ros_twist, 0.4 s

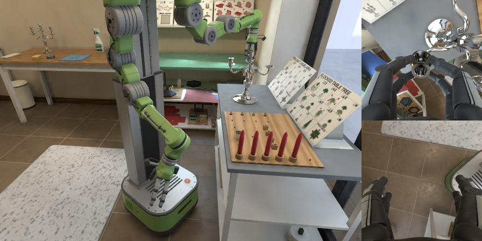R 341 -328 675, -20 -34 -92, -75 66 -8, 126, tips 18 -74 147, 18 74 147, -18 74 147, -18 -74 147. L 188 779 1012, 2 -4 -100, 8 -100 4, 24, tips 18 20 147, 18 -20 147, -18 -20 146, -18 20 147. Base. Camera 850 -750 1379, -57 66 -49, 76 65 -1

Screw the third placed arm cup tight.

right_twist: {linear: {x: 0.000, y: 0.000, z: 0.000}, angular: {x: 0.00, y: 0.00, z: 0.00}}
right_gripper: {position: 0.126}
right_thumb: {thumb_x: 0.000, thumb_y: 0.000, thumb_z: 0.000}
right_index: {index_x: 0.000, index_y: 0.000, index_z: 0.000}
right_middle: {middle_x: 0.000, middle_y: 0.000, middle_z: 0.000}
right_ring: {ring_x: 0.000, ring_y: 0.000, ring_z: 0.000}
left_twist: {linear: {x: 0.000, y: 0.000, z: 0.000}, angular: {x: -0.04, y: 0.10, z: 2.03}}
left_gripper: {position: 0.021}
left_thumb: {thumb_x: 0.000, thumb_y: -0.007, thumb_z: 0.000}
left_index: {index_x: 0.000, index_y: 0.007, index_z: 0.000}
left_middle: {middle_x: 0.000, middle_y: 0.004, middle_z: 0.000}
left_ring: {ring_x: 0.000, ring_y: -0.007, ring_z: 0.000}
cmd_vel: {linear: {x: 0.000, y: 0.000}, angular: {z: 0.000}}
